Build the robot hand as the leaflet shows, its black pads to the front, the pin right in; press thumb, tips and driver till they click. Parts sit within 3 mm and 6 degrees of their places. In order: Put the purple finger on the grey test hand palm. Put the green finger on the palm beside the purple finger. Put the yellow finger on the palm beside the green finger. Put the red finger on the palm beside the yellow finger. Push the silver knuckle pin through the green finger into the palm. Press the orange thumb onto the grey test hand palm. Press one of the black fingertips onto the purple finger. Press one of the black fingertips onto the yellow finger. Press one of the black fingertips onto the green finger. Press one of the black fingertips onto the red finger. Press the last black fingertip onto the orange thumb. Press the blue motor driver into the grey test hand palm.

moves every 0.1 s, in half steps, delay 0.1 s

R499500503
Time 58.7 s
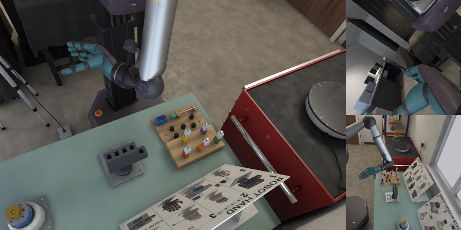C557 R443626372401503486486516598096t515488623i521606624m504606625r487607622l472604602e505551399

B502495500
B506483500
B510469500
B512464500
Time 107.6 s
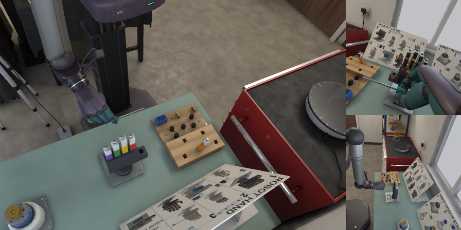C557 R465674350546588490541468414004t516533624i517558626m507545563r490543556l478542551e436552383

R412498413496500500500
R417500407496500500500
R422500403495502498500
R428502399
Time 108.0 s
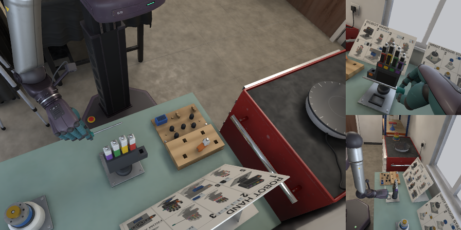C557 R451674336547587488541466415004t516533624i517558626m507545563r490543556l478542551e433556382

R435502398497502497500
R447502398
R461502401495500498500
R483502419
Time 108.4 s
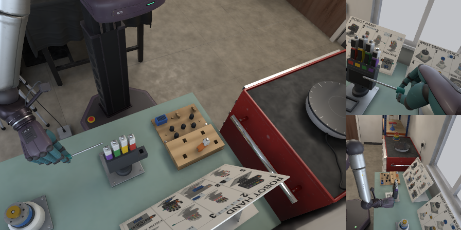C557 R438675315549586487540464416004t516533624i517558626m507545563r490543556l478542551e430568378

R504502443
R524500474
R535498496
R526498507
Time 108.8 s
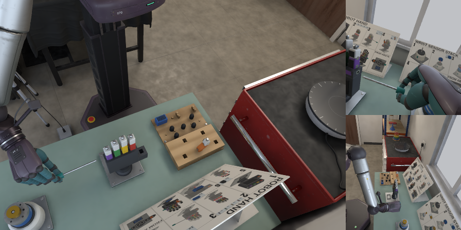C557 R439675305549586485540463416004t516533624i517558626m507545563r490543556l478542551e432572376

hold
hold
hold
hold
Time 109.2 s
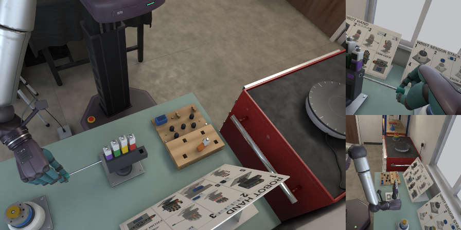C557 R442675306549586485540463416004t516533624i517558626m507545563r490543556l478542551e432571376

hold
R503498503
R504498505t504516494
hold
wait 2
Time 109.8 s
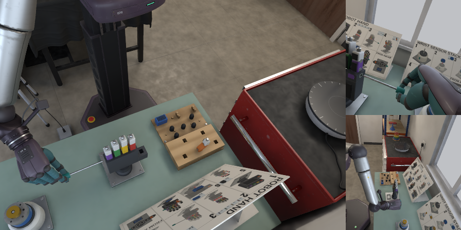C557 R442675306549586485540463416004t517533624i517558626m507545563r490543556l478542551e432571376

hold
R498500507t501516495
R500502511
R500504511
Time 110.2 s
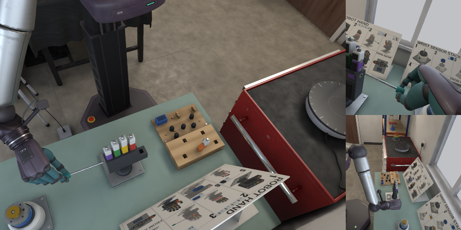C557 R442675306549586485540463416004t518533624i517558626m507545563r490543556l478542551e432571376

R503502508
R505500507
R507498506
R507498506
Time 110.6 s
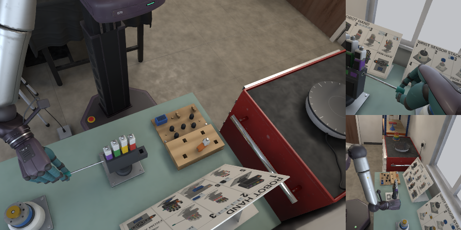C557 R442676307549586485540463416004t517533624i517558626m507545563r490543556l478542551e432571376

R507498506
R507498506
R507496506
R509496507
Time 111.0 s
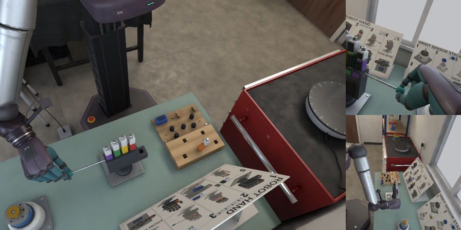C557 R443676308549586485540463416004t517533624i517558626m507545563r490543556l478542551e433570376

R511496507
R514496508501498502500
R514496508499498503500
R514496508
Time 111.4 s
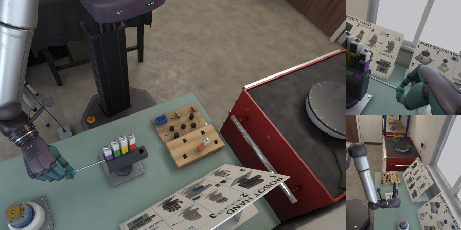C557 R445676309549586485540463416004t517533624i517558626m507545563r490543556l478542551e434569376

R514496508498498501500
R514496508
R514496508499498503500
R514496508
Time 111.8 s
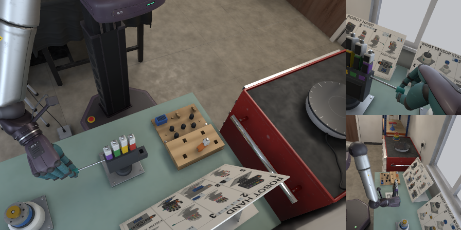C557 R448675310548586485541463417004t517533624i517558626m507545563r490543556l478542551e435567376

R514496508499498503500
R514496508t500516495
R513496506
R514496508498498501500
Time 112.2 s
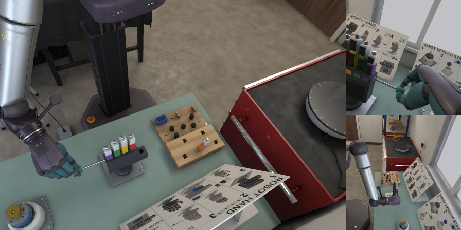C557 R450675311547587485543463418004t517533624i517558626m507545563r490543556l478542551e436566376

R514498508
R514498510
R512498508
R512498508e499494503
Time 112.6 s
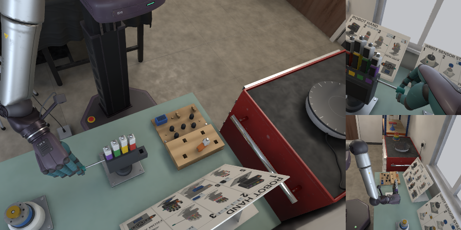C557 R452675312547587485543462418004t516533624i517558626m507545563r490543556l478542551e437565376

R512498510e499494503
R512498510e501494502
R512498510e503494501
R514498508
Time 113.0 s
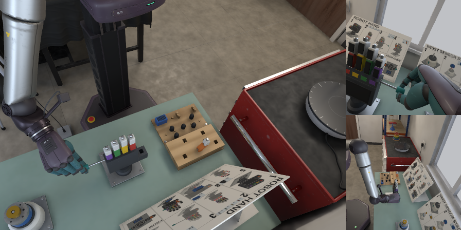C557 R454675313547587485543462418004t516533624i517558626m507545563r490543556l478542551e437564377

R514498508
R514498510
R512498510
R512498508
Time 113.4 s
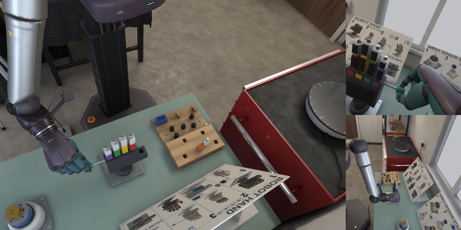C557 R456675314547587485544462418004t516533624i517558626m507545563r490543556l478542551e437564377

R512498508
R514498510
R514498510
R512498510
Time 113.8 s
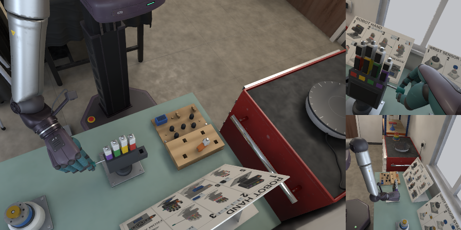C557 R459675315547587485543462418004t516533624i517558626m507545563r490543556l478542551e439563377

R512498508
R512498508
R512498508
R512498510
